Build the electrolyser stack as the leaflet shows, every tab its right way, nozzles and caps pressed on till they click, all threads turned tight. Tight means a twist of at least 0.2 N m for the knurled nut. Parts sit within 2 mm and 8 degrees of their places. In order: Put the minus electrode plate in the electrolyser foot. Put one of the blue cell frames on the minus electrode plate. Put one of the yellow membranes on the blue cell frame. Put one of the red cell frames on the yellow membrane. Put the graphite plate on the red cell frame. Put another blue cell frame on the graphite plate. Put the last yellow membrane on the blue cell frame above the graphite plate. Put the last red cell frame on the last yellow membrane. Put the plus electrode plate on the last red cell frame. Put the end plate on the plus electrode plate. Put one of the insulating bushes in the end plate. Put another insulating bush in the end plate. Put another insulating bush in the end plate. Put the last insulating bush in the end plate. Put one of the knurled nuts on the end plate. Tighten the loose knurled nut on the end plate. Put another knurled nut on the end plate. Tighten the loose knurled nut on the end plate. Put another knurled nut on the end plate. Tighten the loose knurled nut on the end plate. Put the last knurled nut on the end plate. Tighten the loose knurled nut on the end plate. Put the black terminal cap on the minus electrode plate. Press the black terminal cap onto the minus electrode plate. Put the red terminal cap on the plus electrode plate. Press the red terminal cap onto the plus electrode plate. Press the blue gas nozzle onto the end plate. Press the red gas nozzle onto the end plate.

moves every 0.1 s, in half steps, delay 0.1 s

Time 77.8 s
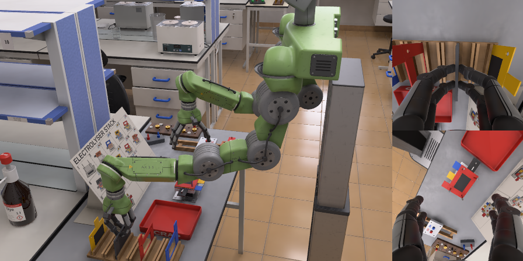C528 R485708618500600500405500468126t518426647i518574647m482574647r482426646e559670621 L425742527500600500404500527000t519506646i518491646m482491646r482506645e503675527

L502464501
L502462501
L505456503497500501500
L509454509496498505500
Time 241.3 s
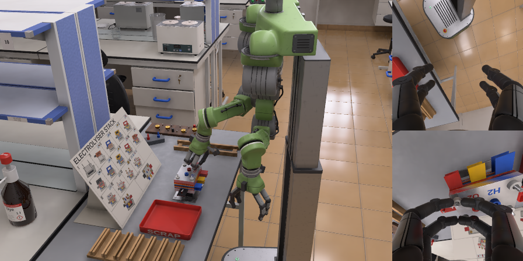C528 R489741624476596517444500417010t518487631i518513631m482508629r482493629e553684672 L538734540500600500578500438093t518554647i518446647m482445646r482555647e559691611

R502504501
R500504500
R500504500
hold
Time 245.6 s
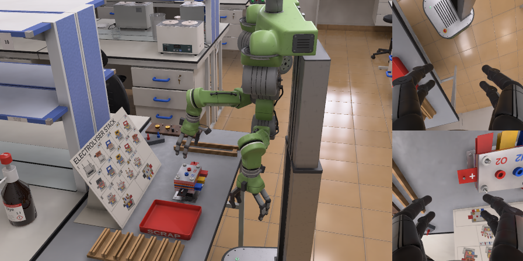C528 R478730648481598510465503406093t518444647i518553647m482553647r482447647e557682676 L538734540500600500578500438093t518554647i518446647m482445646r482555647e559691611

R447508614506464492500t500507500i500489500m500489500r500511500
R449510615507462490500t500508500i500489500m500489500r500511500
R449512615507460490500t500508500i500488500m500488500r500512500
R449514615506458492500t500508500i500488500m500488500r500512500
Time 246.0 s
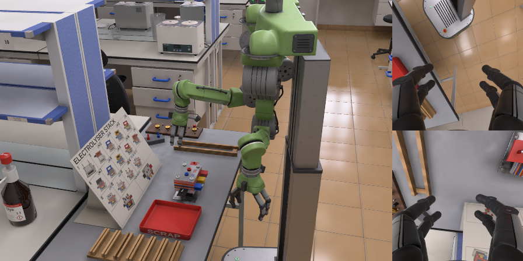C528 R469732669486599509489507401074t518452647i518541647m482541647r482459647e554684675 L538734540500600500578500438093t518554647i518446647m482445646r482555647e559691611

R449516615505458494500t500509500i500488500m500488500r500512500
R449516615506458496500t500509500i500488500m500488500r500512500
R449514615504456495500t500512500i500495500m500495500r500506500
R452516614504452495500t500512500i500494500m500495500r500505500
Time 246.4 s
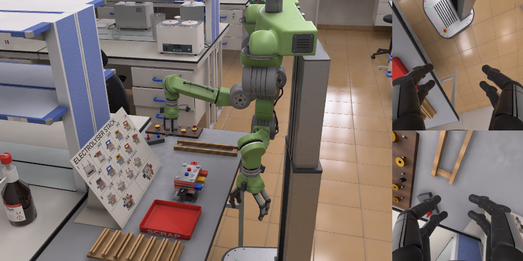C528 R456736696489599506524509403046t518464647i518527647m482526647r482474647e538687679 L537734540500600500578500438093t518554647i518446647m482445646r482555647e559691611

R452516614503450497500t500512500
R452518614502450496500t500502499i500493498m500493498r500507498
R452520614501448498500t500502500i500499500m500499500r500501500
R453524615499442497500t500502499i500498499m500498499r500502499
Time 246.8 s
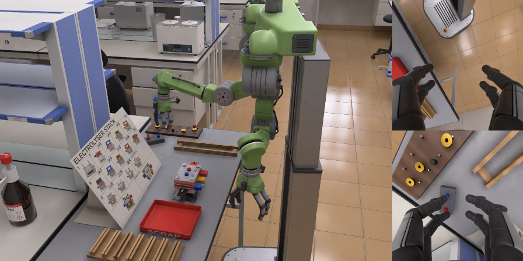C528 R447740718491600503554507416033t518473646i518522646m482522646r482478646e527687686 L537734540500600500578500438093t518554647i518446647m482445646r482555647e559691611

R455528611499440497500t500508499i500494499m500494499r500506499
R460530601497438497500t500503500i500501500m500501500r500499500
R468532584497438497500t500502499i500497499m500496499r500503499
R479526559496450498500t500498501i500504501m500504501r500496501
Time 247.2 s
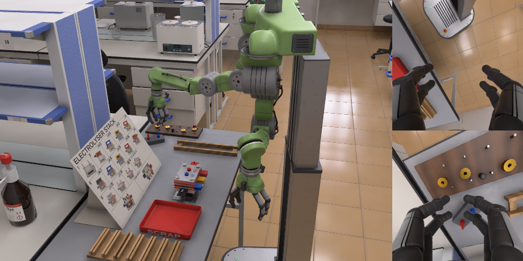C528 R438748742496600495588501452026t518478646i518520646m482520646r482480646e506679705 L537734541500600500578500438093t518554647i518446647m482445646r482555647e559691611

R488518536498464499500
R493506515500480500500
R499498502
Ri500501500r500499500
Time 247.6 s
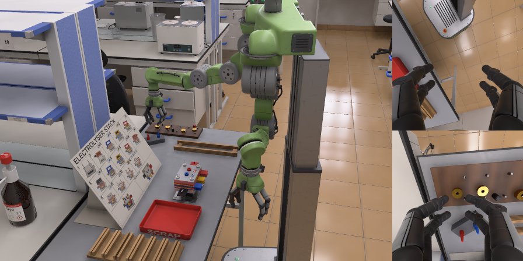C528 R436751747498600492595500468030t518476647i518523646m482523646r482477646e502675711 L537734541500600500578500438093t518554647i518446647m482445646r482555647e558691611

hold
hold
hold
hold
R502496496
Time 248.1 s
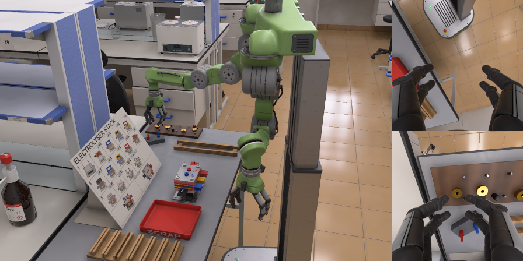C528 R436751747497600493595500468031t518476647i518523646m482523646r482477646e502675710 L537734540500600500578500438093t518554647i518446647m482445646r482555647e559691611

hold
hold
hold
R501508498502514501500e496486500 Le502488501
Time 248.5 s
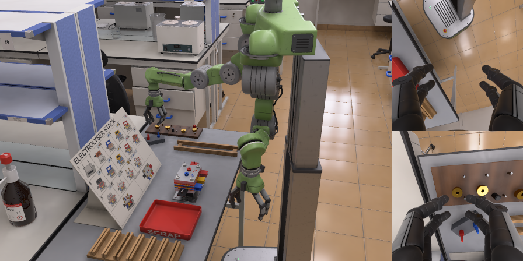C528 R436750747497600493595500468031t518476647i518523646m482523646r482477646e502675710 L537734540500600500578500438093t518554647i518446647m482445646r482555647e559691611

R498518499503526499500e493486501
R499524497501524498500
R499528497500514500500
R500524500502506501500
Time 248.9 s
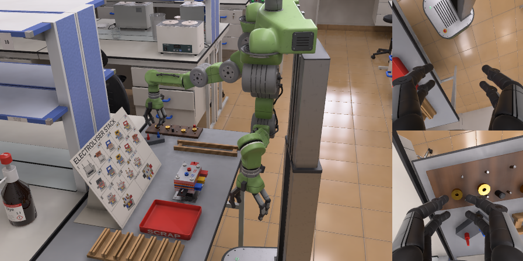C528 R436754747497600494590499456031t518476647i518523646m482523646r482477646e501673711 L537734540500600500578500438093t518554647i518446647m482445646r482555647e559690612

R501520498
R502510496
hold
hold
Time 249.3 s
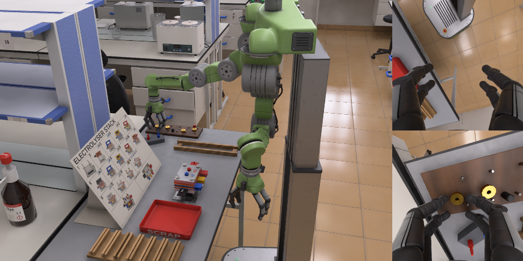C528 R435759747497600494588500453031t518476647i518523646m482523646r482477646e500674711 L537734541500600500578500438093t518554647i518446647m482445646r482555647e559690612

R503498499
R503498499
Rt500503500i500498500m500498500r500502500
Rt500509500i500492500m500495500r500508500
Rt500505500i500490500r500510500
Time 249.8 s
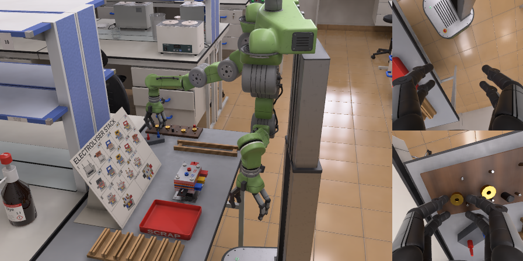C528 R435759747497600494588500453030t518477647i518523646m482523646r482477646e500674711 L537734540500600500578500438093t518554647i518446647m482445646r482555647e559690612

Rt500505500i500495500m500495500r500505500
Rt500499500i500501500m500495500r500504500
Rm500495500
Rt500507498i500490497m500494498r500507498
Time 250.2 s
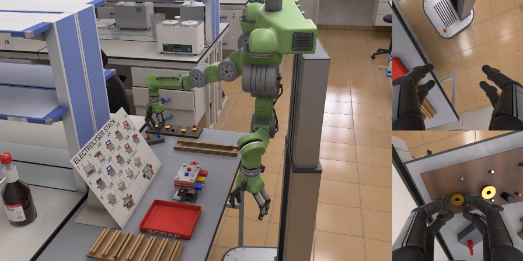C528 R436759747497600494588500453023t518481647i518519647m482516647r482485647e500674711 L537734540500600500578500438093t518554647i518446647m482445646r482555647e559690612

Rt500516494i500477491m500483492r500519492
Rt500523489i500467484m500474485r500528484
Rt500521490i500470485m500480489r500521488
Rt500519491i500473487m500486493r500514492
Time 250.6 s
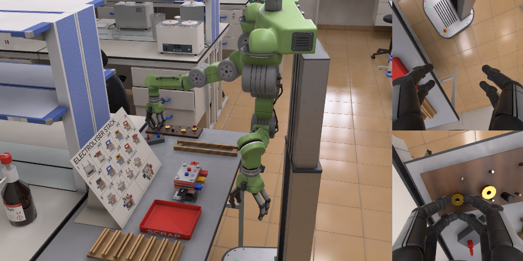C528 R435759747497600494588500453018t518483647i518517647m482507642r482496643e500674711 L537734541500600500578500438093t518554647i518446647m482445646r482555647e559690612

Rt500517493i500474489m500488495r500512494
Ri500475489m500489495
R501494498t500516493r500511494
R501482498i500476489m500490495
R502470496t500515494i500477490r500510495
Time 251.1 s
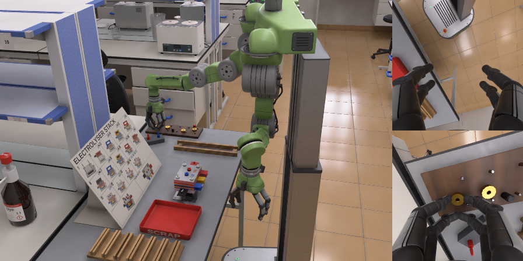C528 R435758747497600494588500453018t518483646i518517647m482507643r482496642e500674711 L537734541500600500578500438093t518554647i518446647m482445646r482555647e559690612

R505458489
R509452476499496502500
R518452451498490504500m500491496r500509495
R528458425498484504500
